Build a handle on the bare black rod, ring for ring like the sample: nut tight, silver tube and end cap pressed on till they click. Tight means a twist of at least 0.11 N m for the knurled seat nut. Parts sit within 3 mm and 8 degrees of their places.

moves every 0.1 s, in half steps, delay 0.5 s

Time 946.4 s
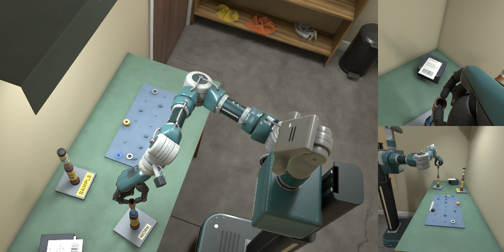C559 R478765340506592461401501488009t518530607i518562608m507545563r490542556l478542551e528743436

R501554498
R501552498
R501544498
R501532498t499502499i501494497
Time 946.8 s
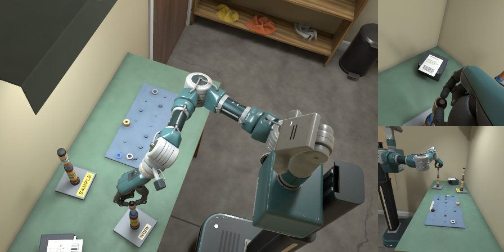C559 R478771340506592461401501488009t517530606i518562608m507545563r490543556l478542551e529745437

R501516498t500501499i501498499
Rt500499500i500501500
Rt500498500i500502500
Ri499502500
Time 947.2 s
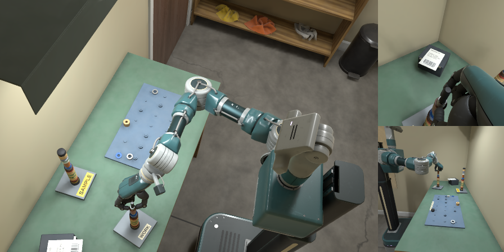C559 R478781340506592461401501488009t517530606i518562608m507545563r490543556l478542551e530752437

Rt499497500i499503500
Rt499496500i499504500
R503500497i500504500m500500501r500500501l500500501
Rt501499500m500499505r500498504l500499504
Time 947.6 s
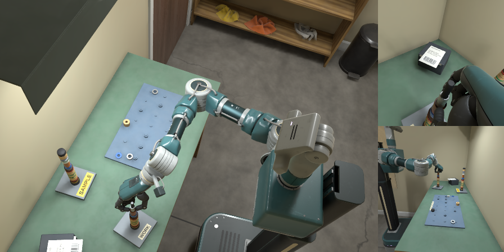C559 R478785340506592461401501489010t517529607i518563608m507545563r490543556l478542551e531754438

Rt501501500m500498507r500499504l501497504
Rm500499507r500498506l500499504
Rm500500506
Rr500500504l500500502
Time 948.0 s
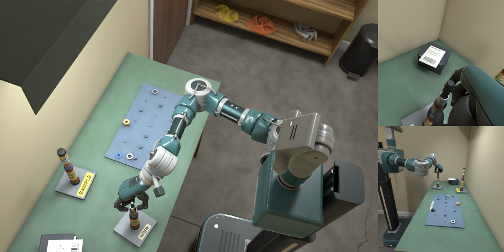C559 R478785340506592461401501489016t516525607i517568608m507545563r490543556l478542551e531754438

Ri500500499r500500502
Rm500500501r500500502l501500502
R500498500r500500502
R499494510r500500502l500500502
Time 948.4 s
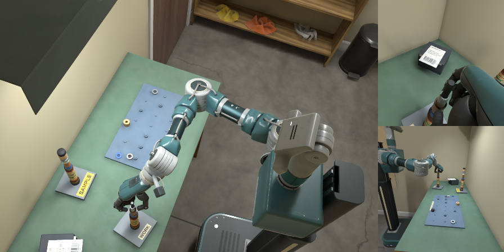C559 R478785340506592461401501489015t517525607i517569608m507543571r490541561l478540555e531754438

R498488524t499497500i499503500
R496484546500502500500t499496500
R491490563500506500500
R491516576500520500500t500498500
R490542580500536500500
